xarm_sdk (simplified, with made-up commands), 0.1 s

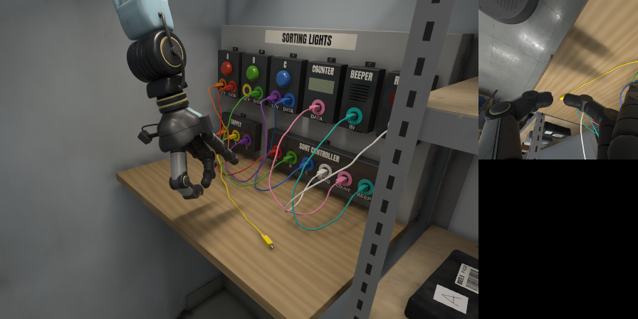R 559 -36 121, 17 -27 -95, 84 54 0, 17, tips 0 -21 158, 30 125 157, 0 19 160, -30 125 156. Camera 255 -535 447, 57 71 -40, 79 -62 3
arm.set_servo_cartesian([558.6, -35.8, 120.9, -180.0, 18.6, 122.8])
arm.set_gripper_position(94)
arm.move_thumb(0.0, -21.0, 157.9)
arm.move_index(30.3, 125.0, 156.8)
arm.move_middle(0.0, 19.1, 159.7)
arm.move_ring(-30.3, 125.3, 156.5)

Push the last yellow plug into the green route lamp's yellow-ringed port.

arm.set_servo_cartesian([545.4, -79.6, 114.7, -179.6, 20.0, 112.9])
arm.set_gripper_position(96)
arm.move_thumb(0.0, -20.9, 158.0)
arm.move_index(30.3, 125.4, 156.2)
arm.move_middle(0.0, 19.5, 159.7)
arm.move_ring(-30.3, 125.1, 156.7)
